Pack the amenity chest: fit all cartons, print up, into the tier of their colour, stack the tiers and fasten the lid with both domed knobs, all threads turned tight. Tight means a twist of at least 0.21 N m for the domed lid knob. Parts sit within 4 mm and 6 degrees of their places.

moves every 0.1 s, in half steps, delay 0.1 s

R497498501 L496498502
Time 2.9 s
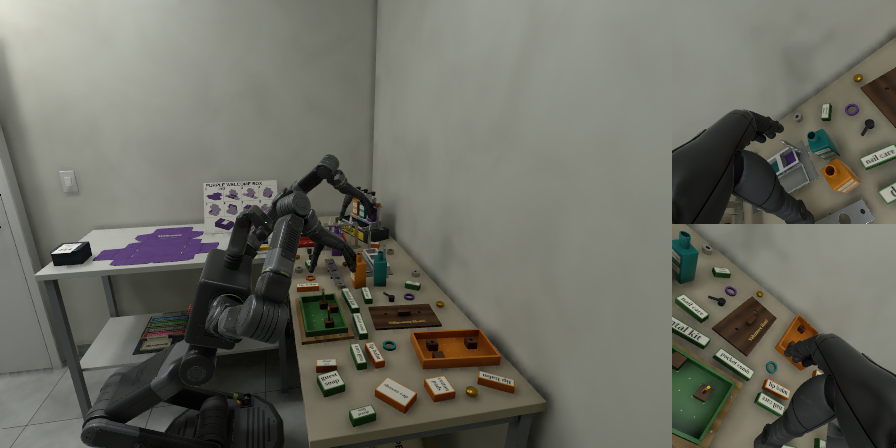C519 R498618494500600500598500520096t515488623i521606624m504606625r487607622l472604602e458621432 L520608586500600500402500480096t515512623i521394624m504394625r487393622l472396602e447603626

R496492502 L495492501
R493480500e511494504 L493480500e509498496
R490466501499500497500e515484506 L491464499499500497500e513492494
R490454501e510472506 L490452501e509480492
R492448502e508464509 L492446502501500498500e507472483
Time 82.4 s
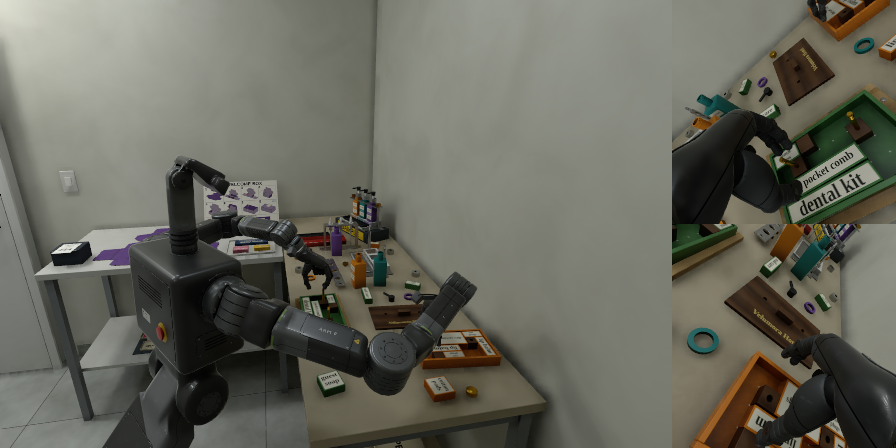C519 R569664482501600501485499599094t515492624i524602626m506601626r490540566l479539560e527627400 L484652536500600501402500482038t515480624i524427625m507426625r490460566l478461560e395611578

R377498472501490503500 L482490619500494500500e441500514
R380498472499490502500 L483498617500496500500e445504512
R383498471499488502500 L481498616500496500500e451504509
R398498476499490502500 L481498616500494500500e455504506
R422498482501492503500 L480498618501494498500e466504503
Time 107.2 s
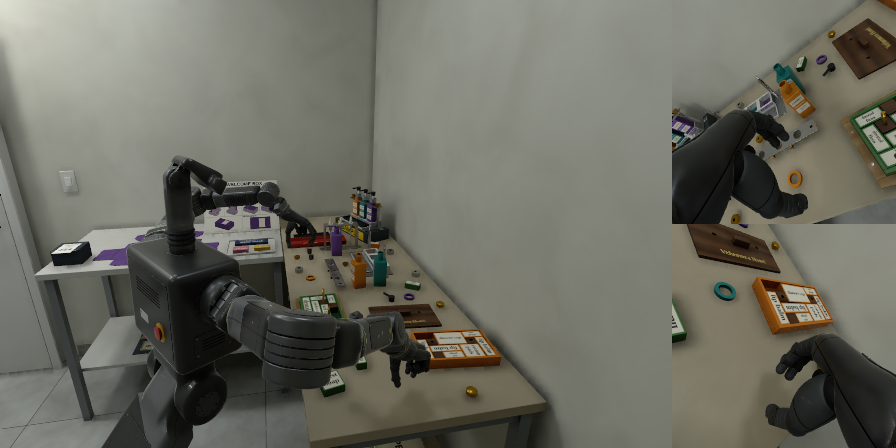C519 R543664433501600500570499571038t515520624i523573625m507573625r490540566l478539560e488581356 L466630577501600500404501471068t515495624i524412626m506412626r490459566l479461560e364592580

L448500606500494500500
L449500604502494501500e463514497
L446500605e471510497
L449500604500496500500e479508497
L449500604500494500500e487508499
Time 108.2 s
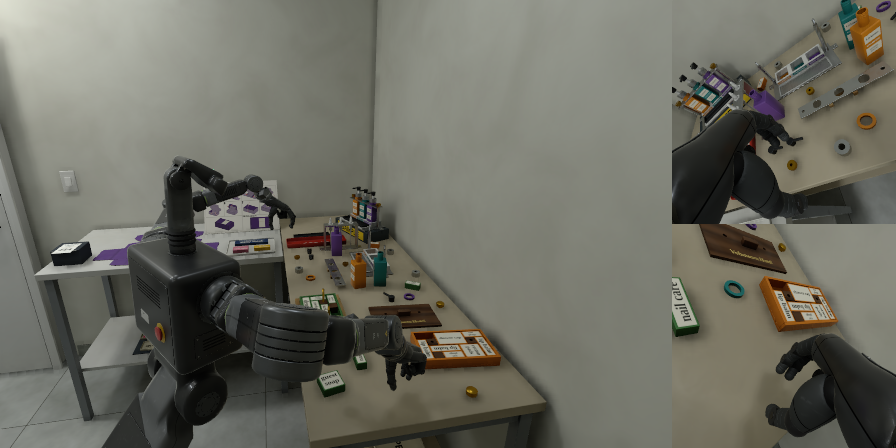C519 R541664432500600500569500573038t515520624i523574625m507573625r490540566l478539560e487580356 L441631626500600500407500464068t515495624i524412626m506412626r490459566l479461560e353598579

hold
L500500500
hold
hold
hold
R502502501 L502500501
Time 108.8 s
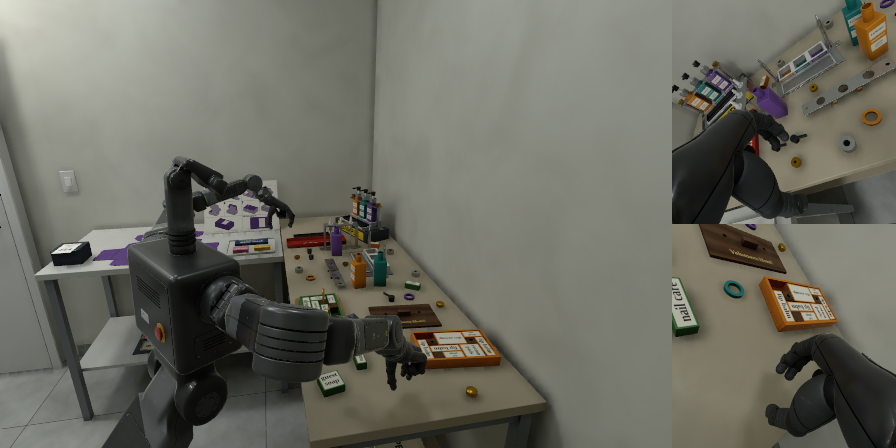C519 R541664432500600500569500573038t515520624i523574625m507573625r490540566l478539560e487580356 L440631627500600500407500463068t515495624i524412626m506412626r490459566l479461560e353598579

L503500502
hold
hold
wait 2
B502502498
B506508493
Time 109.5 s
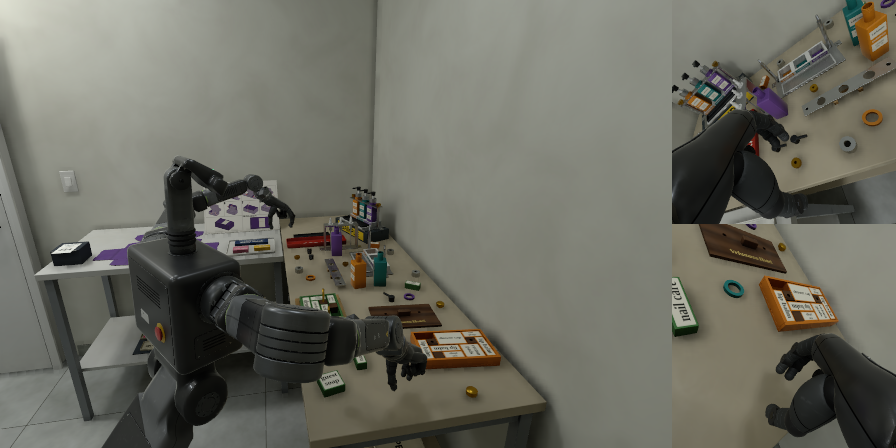C519 R541664432500600500569500573038t515520624i523574625m507573625r490540566l478539560e487580356 L441631627500600500407500463068t515495624i524412626m506412626r490459566l479461560e354598580

B512515485
B518522478
B524529471
B529536465
B533541459
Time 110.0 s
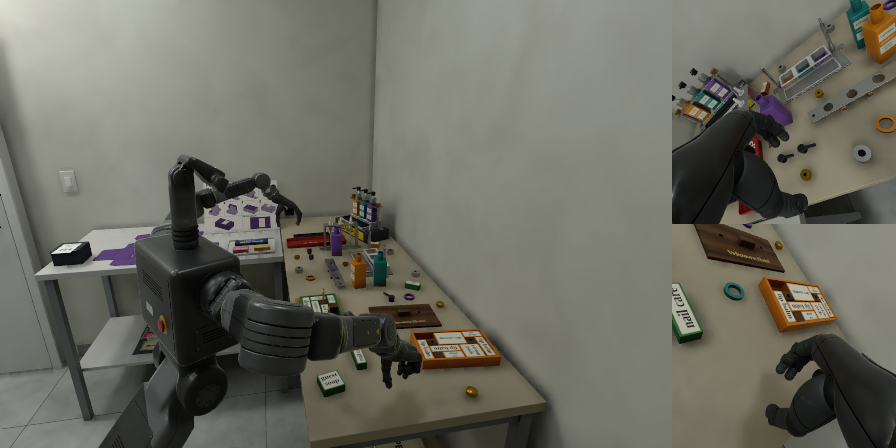C519 R538664434500600500573500568038t515520624i523574625m507573625r490540566l478539560e480580362 L450630636500600501405500469068t515495624i524412626m506412626r490459566l479461560e360598594

R501500503 B537545454
B541548450
B544552447
B546554444
B546555444
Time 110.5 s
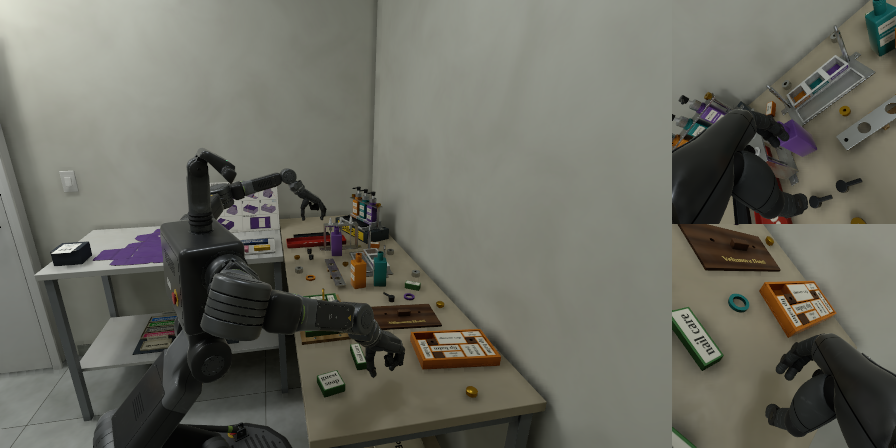C519 R530664443500600500584500555038t515520624i523574625m507573625r490540566l478539560e460580382 L477630656500600500401500486068t515495624i524412626m506412626r490459566l479461560e382598630

B547555444
B546554444
B544551446
B542549449
B539547452
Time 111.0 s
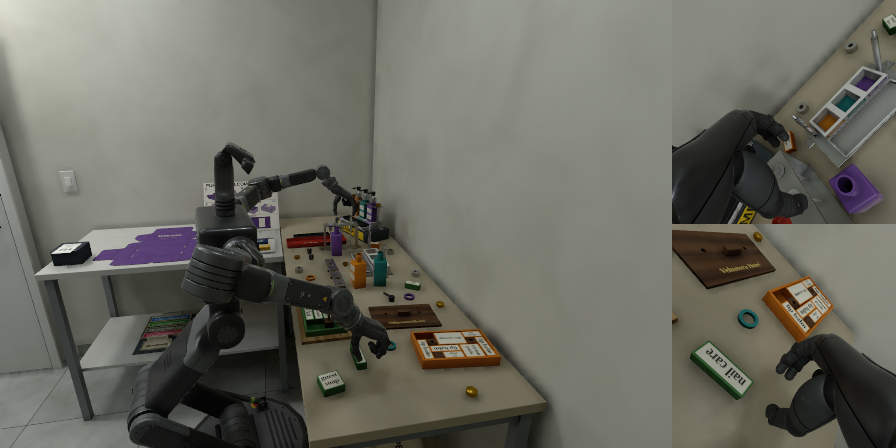C519 R523664455500600500592500538038t515520624i523574625m507573625r490540566l478539560e442580410 L511631674500600500400500504068t515495624i524412626m506412626r490459566l479461560e416598669

B535542457
B530537462
B526532468
B520525475
B515519482
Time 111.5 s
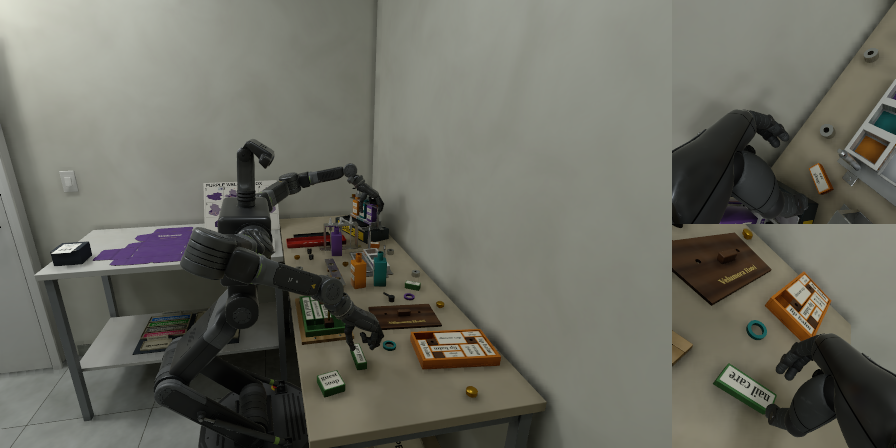C519 R519664466500600499598500522038t515520624i523574625m507573625r490540566l478539560e432580433 L545631684500600500402500521068t515495624i524412626m506412626r490459566l479461560e446598692

B509511489
hold
hold
R497500498 L496500495
R492498509500498500500 L495522501
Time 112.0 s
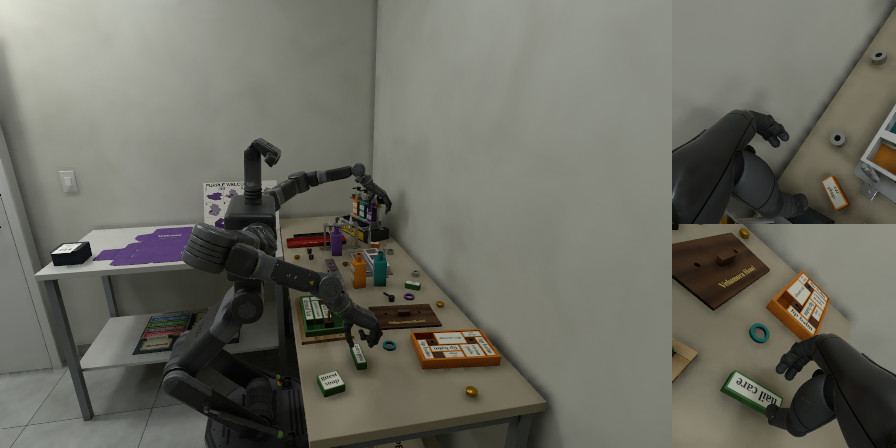C519 R519664468500600500598500518038t515520624i523574625m507573625r490540566l478539560e430580438 L552631685500600500403500525068t515495624i524412626m506412626r490459566l479461560e454598697

R491498523500496500500 L495552509
R492498521 L493582512
L491598511500498500500
L487604511
L488600509e486528508
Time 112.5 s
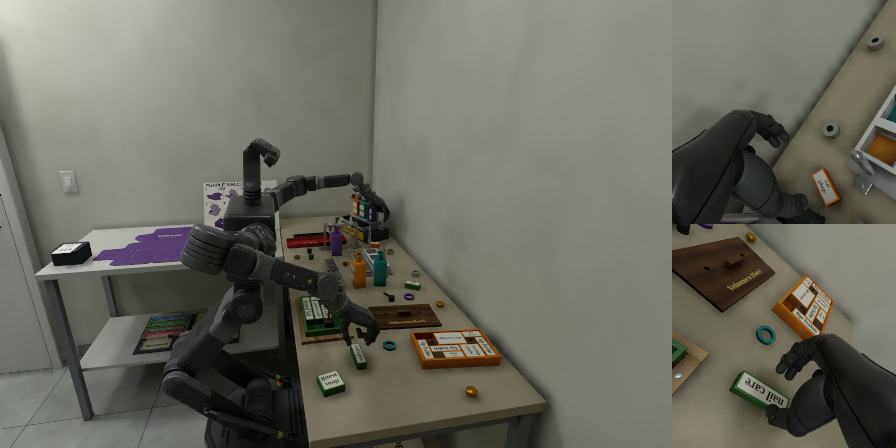C519 R517664471500600500598500520038t515520624i523574625m507573625r490540566l478539560e430580438 L551645687500600500403500525068t515495624i524412626m506412626r490459566l479461560e451604699

L489584507
L493560505
L495532504
R500498500
L500500500
